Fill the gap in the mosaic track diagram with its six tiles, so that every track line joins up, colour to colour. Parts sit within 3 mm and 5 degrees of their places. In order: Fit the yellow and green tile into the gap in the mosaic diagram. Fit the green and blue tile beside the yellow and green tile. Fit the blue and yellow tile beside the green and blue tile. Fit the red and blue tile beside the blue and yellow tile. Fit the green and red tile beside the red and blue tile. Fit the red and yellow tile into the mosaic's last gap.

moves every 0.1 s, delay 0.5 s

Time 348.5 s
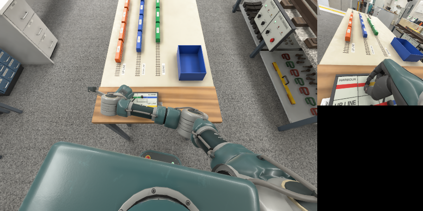C566 R448659334474595517547497588004t515532624i516557626m506544570r490540563l478539556e530616283 E511566

R505469498t500494500m500500502e507486516
R514462496500501500500t500498500m500500502r500500502l500500502e514483520
R528463493500502500500e526483520
R541469490500502500500l501500501e538485516
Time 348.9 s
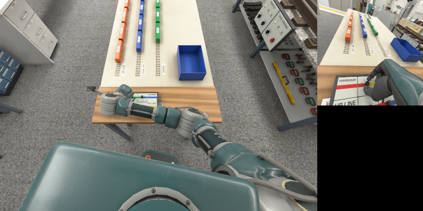C566 R448657334474595517547497588007t515529624i516560626m506544570r490540563l478539556e530616283 E511566

R550479488500502500500e546492506
R555488487500503499500e549498495
R556492486500503499500e551499489
R555493486500503500500e552497486
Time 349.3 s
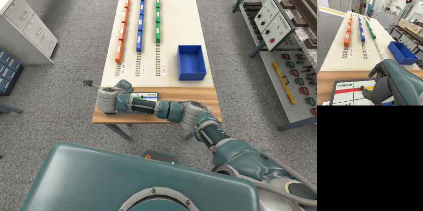C566 R451645333474595517547497588022t515521624i515572626m506544573r490540565l478539558e534611289 E511566

R555493487499503500500e552495483
R553493488e550493481
R546494489500502499500e544492481
R537495490e536491482
